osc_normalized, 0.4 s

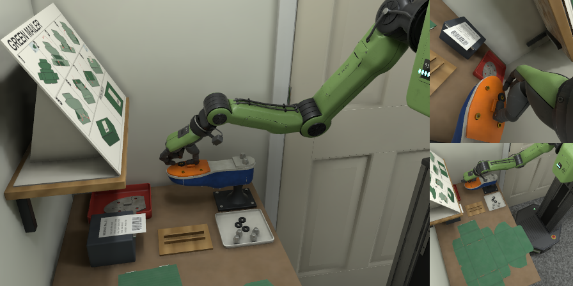R 571 -380 916, -8 -26 -96, 96 -27 0, 16, tips 17 25 106, 17 69 107, 7 44 70, -10 40 62. Base. Camera 776 566 1494, -28 -84 -46, -95 31 0

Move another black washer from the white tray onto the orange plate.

[-0.001, -0.002, 0.130, -0.003, 0.000, -0.030, 0.62, 0.000, -0.010, 0.002, 0.000, 0.008, 0.006, 0.000, 0.000, 0.030, 0.000, 0.001, 0.030, 0.000, 0.000, 0.000]
